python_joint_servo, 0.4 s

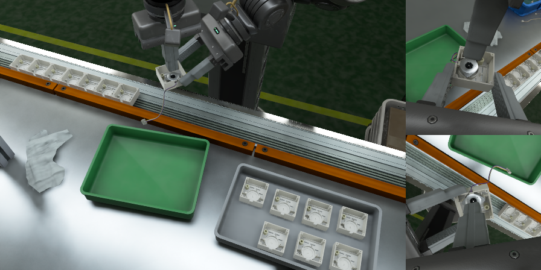R joints 148 -4 -122 89 -51 58 -38, 466 4 227, 0 1 -100, 71 -71 -1, 0. L joints 138 23 -112 143 -38 -31 -17, 446 14 193, 60 -61 -51, -71 -70 1, 49. Torso joints 629. Camera 941 248 743, -53 -20 -82, -35 94 0
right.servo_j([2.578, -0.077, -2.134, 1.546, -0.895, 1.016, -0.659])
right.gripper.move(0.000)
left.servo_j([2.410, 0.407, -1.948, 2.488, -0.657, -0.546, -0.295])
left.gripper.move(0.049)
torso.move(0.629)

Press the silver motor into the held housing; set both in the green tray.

right.servo_j([2.523, -0.060, -2.124, 1.589, -0.874, 0.958, -0.625])
right.gripper.move(0.001)
left.servo_j([2.411, 0.405, -1.948, 2.489, -0.657, -0.548, -0.293])
left.gripper.move(0.039)
